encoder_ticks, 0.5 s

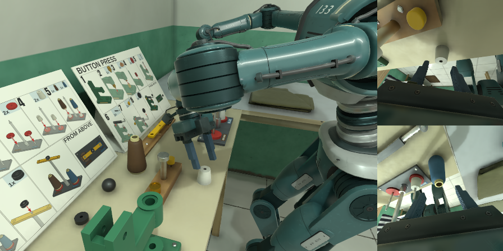R joints 94 56 -106 93 -68 95 -131, 392 -297 145, -45 11 -89, -25 -97 0, 70. L joints 82 38 -106 103 -85 93 -144, 344 194 67, -39 22 -89, -50 -87 0, 53. Torso joints 417. Base. Camera 236 730 445, 25 -86 -45, -96 -29 3
3114,2690,840,3106,1277,3126,560,70,2982,2478,844,3225,1083,3108,409,53,417,0,0,2048

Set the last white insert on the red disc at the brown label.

3116,2691,840,3107,1278,3128,561,70,2955,2458,814,3187,1061,3064,399,42,415,0,0,2048
